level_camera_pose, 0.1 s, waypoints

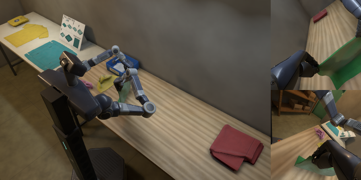R -208 1289 1345, -4 100 2, -89 -4 44, 0, tips 14 38 125, 22 52 126, 3 50 127, -13 47 122, -28 49 109. L -134 1296 1548, -4 100 1, -93 -4 35, 0, tips 13 -42 125, 20 -52 126, 4 -53 125, -12 -47 122, -28 -49 109. Base. Camera 2305, -4 69 72, 100 6 0
R448822586496600502411496544000t500500500i500500500m500500500r500500500l500500500 L467824637496600501407496535000t500500500i500500500m500500500r500500500l500500500 B500500500

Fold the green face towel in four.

R460834582501600500411501545000t505534484i497478490m502489494 L478836632500600500406500535001t505467483i499519491m501510495l500499500 B501501500
